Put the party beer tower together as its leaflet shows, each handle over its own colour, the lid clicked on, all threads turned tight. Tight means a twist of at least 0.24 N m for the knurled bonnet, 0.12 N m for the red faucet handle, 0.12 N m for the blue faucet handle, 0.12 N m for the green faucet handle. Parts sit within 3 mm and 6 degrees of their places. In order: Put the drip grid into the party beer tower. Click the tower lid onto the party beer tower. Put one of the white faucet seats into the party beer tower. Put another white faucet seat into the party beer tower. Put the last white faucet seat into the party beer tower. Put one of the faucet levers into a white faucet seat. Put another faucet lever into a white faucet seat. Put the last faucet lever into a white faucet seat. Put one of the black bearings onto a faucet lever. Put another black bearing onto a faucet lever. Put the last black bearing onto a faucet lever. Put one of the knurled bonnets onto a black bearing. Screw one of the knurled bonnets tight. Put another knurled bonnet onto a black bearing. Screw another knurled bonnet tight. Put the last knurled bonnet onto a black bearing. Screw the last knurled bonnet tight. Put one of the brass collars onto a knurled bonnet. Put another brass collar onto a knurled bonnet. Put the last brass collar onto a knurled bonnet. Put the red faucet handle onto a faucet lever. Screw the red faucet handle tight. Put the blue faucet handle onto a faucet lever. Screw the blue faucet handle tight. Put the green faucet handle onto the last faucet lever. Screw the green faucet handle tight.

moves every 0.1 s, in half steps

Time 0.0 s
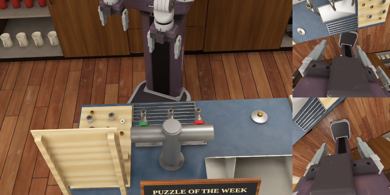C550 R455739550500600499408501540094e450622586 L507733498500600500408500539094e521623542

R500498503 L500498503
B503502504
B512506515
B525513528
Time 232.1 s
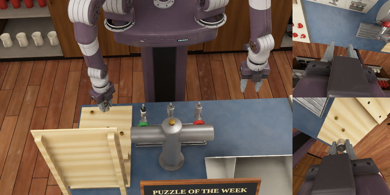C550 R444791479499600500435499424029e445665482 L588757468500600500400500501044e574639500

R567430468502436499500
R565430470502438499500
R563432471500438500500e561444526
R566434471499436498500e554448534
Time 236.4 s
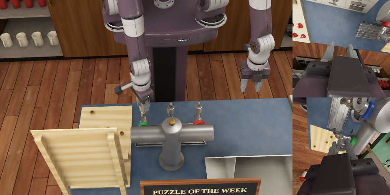C550 R484770460500600500550500413029e477649488 L588757468500600500400500501044e574640501

R498508501
R498508501
R498508501
R500510503
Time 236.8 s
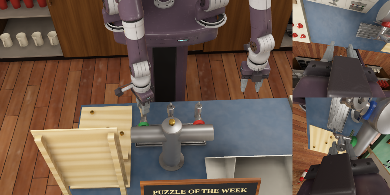C550 R484773460500600500550500413029e477651487 L588757468500600500400500501044e574640501

R498510504
R500508503
R498504501
R498498501
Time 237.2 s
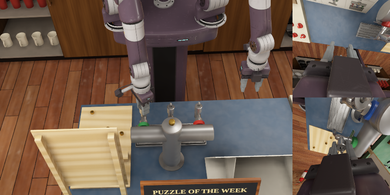C550 R484774460500600500550500413029e478652486 L588757468500600500400500501044e574640501

hold
hold
hold
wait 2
R500498500500548500500
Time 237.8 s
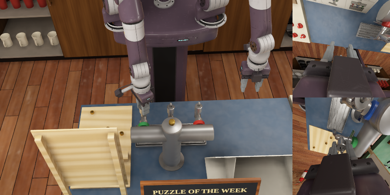C550 R484774460500600500550500413029e477652486 L588757468500600500400500501044e574640501

R500498500500596500500
R500498500500614500500
R498498501500616500500
R498498501500614500500
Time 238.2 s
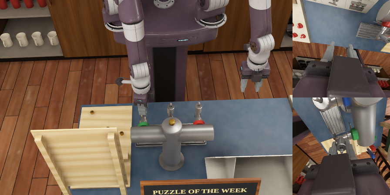C550 R484774460501600500473500404029e477652486 L588757468500600500400500501044e574640501

R500498503501614502500
R500498503501614502500
R500498503500614500500
R500498503498614501500
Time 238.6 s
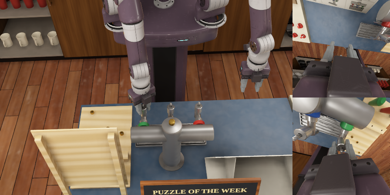C550 R484774460501600500409500458029e477652486 L588757468500600500400500501044e574640501

R500498503498614501500
R501498504500614500500
R501498504500614500500
R501498504501614502500
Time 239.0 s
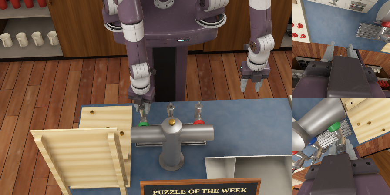C550 R484774460501600499409501542029e477652486 L588757468500600500400500501044e574640501

R501498504501614502500
R501498504500614500500
R502498503501616502500
R502498503501614502500
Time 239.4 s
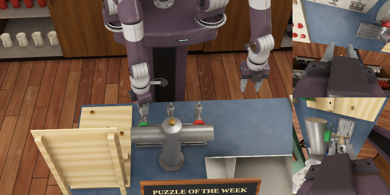C550 R484774460500600500474500597029e477652486 L588757468500600500400500501044e574640501

R502498503500614500500
R502498503500614500500
R502498503500614500500
R504498502500614500500
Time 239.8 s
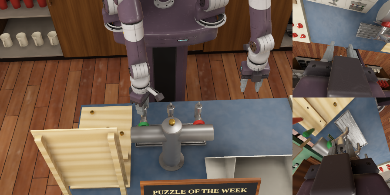C550 R484774460501600500557500582029e477652486 L588757468500600500400500501044e574640501

R504498502501606502500
R503498500501568502500
R503498500500526500510
hold
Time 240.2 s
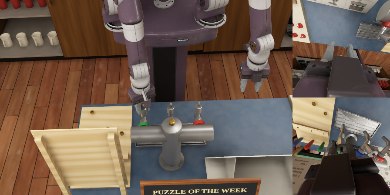C550 R484774460501600500590500543039e477653486 L588757468500600500400500501044e574640501

hold
hold
R498498504500492500500
R498498504500450500500
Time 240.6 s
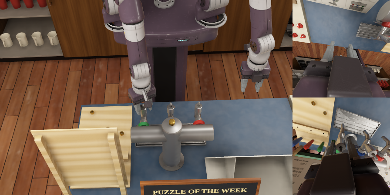C550 R484774460500600500589500545039e477653486 L588757468500600500400500501044e574640501

R497500502500406500500
R498500501500388500500
R498498501500384500500
R500498503500382497500
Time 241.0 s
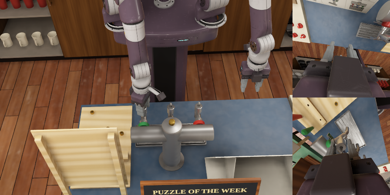C550 R484774460500600500531500595039e478653486 L588757468500600500400500501044e574640501

R500498503500384497500
R498498501500384500500
R498498501500384500500
R500500503502384499500
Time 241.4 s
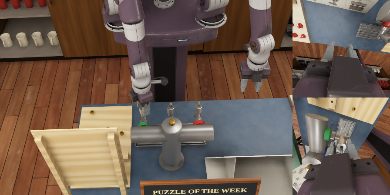C550 R484774460500600500447500585039e478652486 L588757468500600500400500501044e574640501

R497500502502384499500
R497498502500384500500
R498498501500384500500
R500498503500382500500
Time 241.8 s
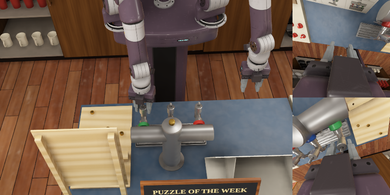C550 R484774460500600500401500512039e478653486 L588757468500600500400500501044e574640501

R500498503502382499500
R500500503502384499500
R498500501500384500500
R498498501499384498500
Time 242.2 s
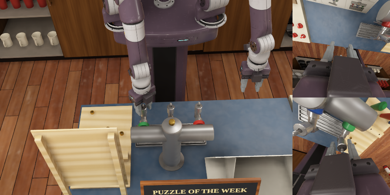C550 R484774460500600500428500431039e478653486 L588757468500600500400500501044e574640501

R498498501502384499500
R498498501500384500500
R498498501499384498500
R498498504500384500500
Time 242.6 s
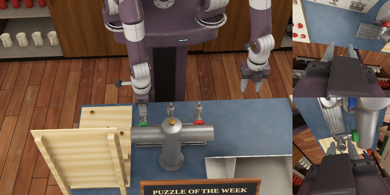C550 R484774460500600500508500400039e477653486 L588757468500600500400500501044e574640501

R498500504500384500500
R498500501500384500500
R498498501500384500500
R498498501502384499500
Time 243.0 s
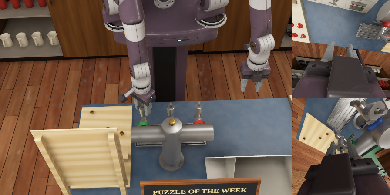C550 R484774460500600500582500442039e478653486 L588757468500600500400500501044e574640501

R498498501500390497500
R498498501499432498500
R500498503500474500461
hold
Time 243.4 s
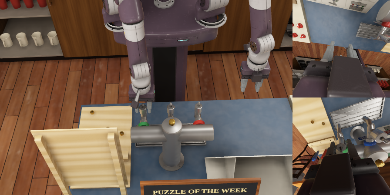C550 R484774460500600500600500493034e478653486 L588757468500600500400500501044e574640501

hold
hold
hold
hold
R500500500497550500500
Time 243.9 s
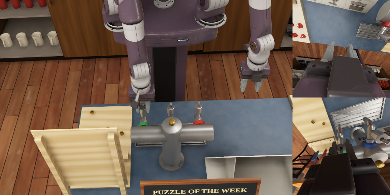C550 R484774460500600500600500493029e477653486 L588757468500600500400500501044e574640501

R500500500497600500500
R500500500498616501500
R500500500500616500500
R500500500498616501500
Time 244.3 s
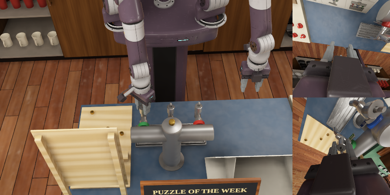C550 R484774460500600500564500423029e477653486 L588757468500600500400500501044e574640501

R500500500498618501500
R498500501500618500500
R498500501500616500500
R500500503498614501500
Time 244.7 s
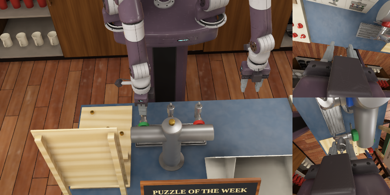C550 R484774460500600500481500402029e477653486 L588757468500600500400500501044e574640501

R500500503498616501500
R500500503500616500500
R500500503500616500500
R500500503500618500500
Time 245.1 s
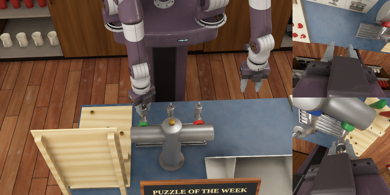C550 R484774460500600500412500452029e477653486 L588757468500600500400500501044e574640501

R501500504501616502500
R501500504501616502500
R501500504500616500500
R501498504498616501500
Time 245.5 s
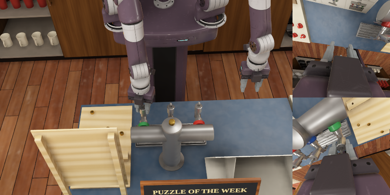C550 R484774460501600500407501538029e477653486 L588757468500600500400500501044e574640501

R501500504501616502500
R502500503500616500500
R502500503500616500500
R502500503500618500500
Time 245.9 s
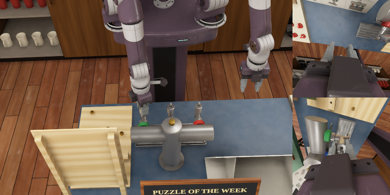C550 R484774460500600500470501595029e477653486 L588757468500600500400500501044e574640501

R502500503500618500500
R502500503501616502500
R504500502501616502500
R504500502500616500500e504498492 Le498500501
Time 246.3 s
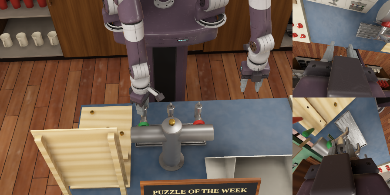C550 R484774460500600500555500583029e477653486 L588757468500600500400500501044e574640501

R503500500498608501500
R503498500500568500500
R503498500500526500510
hold
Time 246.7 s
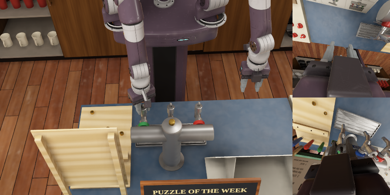C550 R484774460500600500590500544033e477653485 L588757468500600500400500501044e574640501

hold
hold
R497500502500492500500
R497500502500452500500
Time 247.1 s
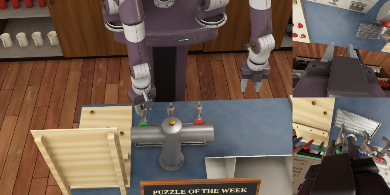C550 R484775460500600500589500546039e478653485 L588757468500600500400500501044e574640501

R498498501499406498500
R500498503499386498500
R500498503500384500500
R498498501500384500500
